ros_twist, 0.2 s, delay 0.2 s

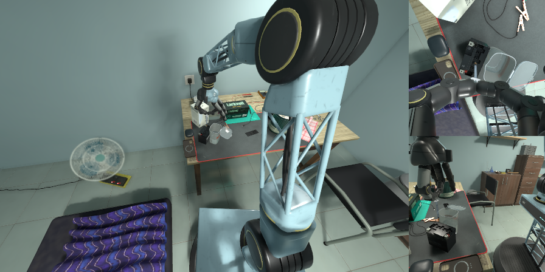R 671 210 971, 0 0 -100, -12 -99 0, 0, tips 0 -13 158, 30 108 169, 0 8 160, -30 108 169. Base. Head 2 48. Camera 18 206 1496, 67 2 -74, 3 -100 0

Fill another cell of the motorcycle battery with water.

twist: {linear: {x: -0.004, y: -0.001, z: 0.035}, angular: {x: 0.00, y: 0.00, z: 0.00}}
gripper: {position: 0.000}
thumb: {thumb_x: 0.000, thumb_y: 0.000, thumb_z: 0.000}
index: {index_x: 0.000, index_y: 0.000, index_z: 0.000}
middle: {middle_x: 0.000, middle_y: 0.000, middle_z: 0.000}
ring: {ring_x: 0.000, ring_y: 0.000, ring_z: 0.000}
cmd_vel: {linear: {x: 0.000, y: 0.000}, angular: {z: 0.00}}
head: {pan: 0.00, tilt: 0.00}
